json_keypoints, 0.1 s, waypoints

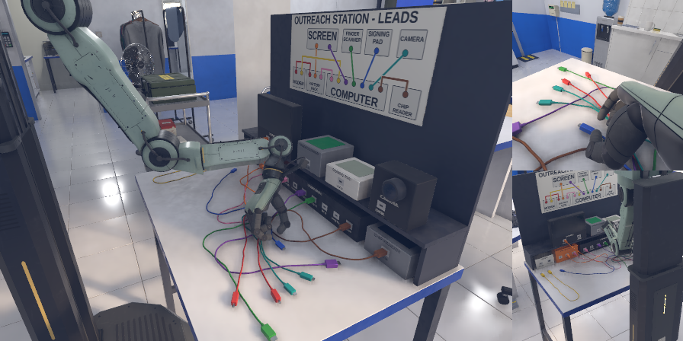R 502 -278 23, 13 -43 -89, -97 -25 -3, 11, tips 22 35 129, 23 77 130, 8 53 89, -13 49 80. Camera 172 -937 566, 35 84 -42, 92 -39 -1
{"arm": {"points": [486.2, -226.3, 130.4, 517.4, -274.4, 23.8, 487.4, -282.2, 23.1], "thumb": [22.0, 35.0, 129.0], "index": [23.4, 77.4, 130.3], "middle": [8.3, 52.8, 89.3], "ring": [-13.3, 48.6, 79.7]}}

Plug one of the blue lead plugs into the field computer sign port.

{"arm": {"points": [490.0, -233.2, 120.0, 521.3, -281.5, 13.6, 491.4, -288.3, 12.3], "thumb": [22.0, 35.3, 128.9], "index": [23.4, 77.2, 130.3], "middle": [8.3, 52.0, 88.6], "ring": [-13.3, 48.6, 79.9]}}
